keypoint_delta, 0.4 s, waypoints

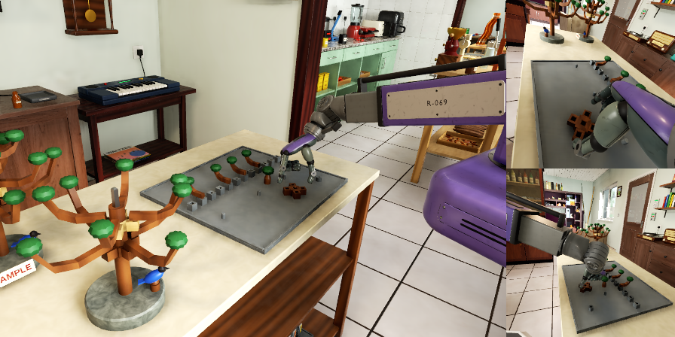R 145 476 977, 5 93 -36, -99 0 -15, 46, tips 15 3 122, 15 92 122, 7 36 87, -9 31 78, -18 32 70. Base. Camera 531, 2 42 91, 100 -5 0

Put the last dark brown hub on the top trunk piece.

R502527501496500501505500502t500500500i500500500m500499499r500500500l500500500 B500500500
